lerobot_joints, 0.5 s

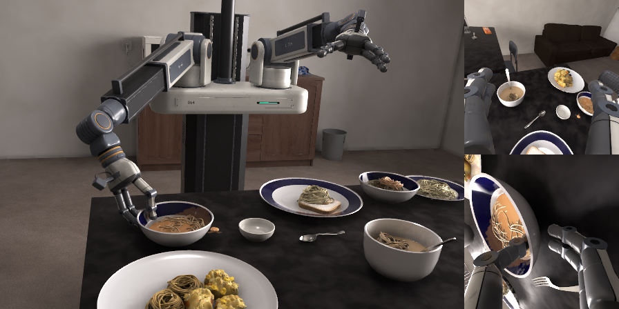R joints 29 76 227 40 -71 92, 705 -358 34, 42 46 -78, -52 -58 -62, 18, tips 0 -18 145, 12 17 147, -12 17 147. L joints 9 103 36 51 -47 43, 697 129 413, 85 -44 -29, -44 -89 9, 126, tips 0 75 145, 12 -74 147, -12 -74 147. Torso joints 634. Camera 1662 -425 483, -92 26 -29, 25 97 5
{"right_j1.pos": 28.6, "right_j2.pos": 76.3, "right_j3.pos": 226.8, "right_j4.pos": 39.8, "right_j5.pos": -70.9, "right_j6.pos": 91.7, "right_grip.pos": 14, "right_thumb_x.pos": 0.0, "right_thumb_y.pos": -18.2, "right_thumb_z.pos": 144.7, "right_index_x.pos": 11.5, "right_index_y.pos": 16.7, "right_index_z.pos": 146.8, "right_middle_x.pos": -11.5, "right_middle_y.pos": 17.2, "right_middle_z.pos": 146.7, "left_j1.pos": 8.8, "left_j2.pos": 103.3, "left_j3.pos": 35.9, "left_j4.pos": 51.3, "left_j5.pos": -46.7, "left_j6.pos": 43.2, "left_grip.pos": 100, "left_thumb_x.pos": 0.0, "left_thumb_y.pos": 75.2, "left_thumb_z.pos": 145.4, "left_index_x.pos": 11.5, "left_index_y.pos": -74.1, "left_index_z.pos": 146.5, "left_middle_x.pos": -11.5, "left_middle_y.pos": -74.1, "left_middle_z.pos": 146.5, "t1.pos": 634.4}

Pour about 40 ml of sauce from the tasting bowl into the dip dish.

{"right_j1.pos": 28.5, "right_j2.pos": 76.1, "right_j3.pos": 227.7, "right_j4.pos": 39.9, "right_j5.pos": -70.6, "right_j6.pos": 91.6, "right_grip.pos": 15, "right_thumb_x.pos": 0.0, "right_thumb_y.pos": -17.0, "right_thumb_z.pos": 145.9, "right_index_x.pos": 11.5, "right_index_y.pos": 16.0, "right_index_z.pos": 146.6, "right_middle_x.pos": -11.5, "right_middle_y.pos": 15.8, "right_middle_z.pos": 147.1, "left_j1.pos": 8.8, "left_j2.pos": 103.3, "left_j3.pos": 35.9, "left_j4.pos": 51.3, "left_j5.pos": -46.7, "left_j6.pos": 43.2, "left_grip.pos": 100, "left_thumb_x.pos": 0.0, "left_thumb_y.pos": 75.2, "left_thumb_z.pos": 145.4, "left_index_x.pos": 11.5, "left_index_y.pos": -74.1, "left_index_z.pos": 146.5, "left_middle_x.pos": -11.5, "left_middle_y.pos": -74.1, "left_middle_z.pos": 146.5, "t1.pos": 634.5}
